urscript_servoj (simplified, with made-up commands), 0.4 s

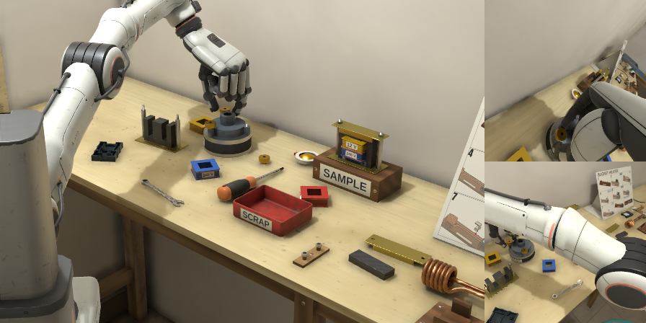R joints 20 59 30 -75 116 58, 713 -376 88, 2 0 -100, -47 -88 -1, 18, tips 21 39 176, 22 95 178, 9 62 102, -14 57 92, -30 57 83. Torso joints 371. Base. Camera -1066 -262 799, 90 -8 -43, -8 -100 1
servoj([0.3456, 1.0332, 0.5283, -1.3072, 2.0249, 1.0114])
rq_move(222)
set_thumb([0.021, 0.039, 0.176])
set_index([0.022, 0.095, 0.178])
set_middle([0.009, 0.062, 0.102])
set_ring([-0.014, 0.057, 0.092])
set_little([-0.030, 0.057, 0.083])
set_torso([0.371])
set_base([0.000, 0.000, 0.0000])

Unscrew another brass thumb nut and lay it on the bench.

servoj([0.3462, 1.0460, 0.5091, -1.3182, 2.0435, 0.9930])
rq_move(225)
set_thumb([0.021, 0.040, 0.176])
set_index([0.022, 0.092, 0.178])
set_middle([0.008, 0.062, 0.105])
set_ring([-0.014, 0.057, 0.094])
set_little([-0.030, 0.056, 0.084])
set_base([0.000, 0.000, -0.0003])
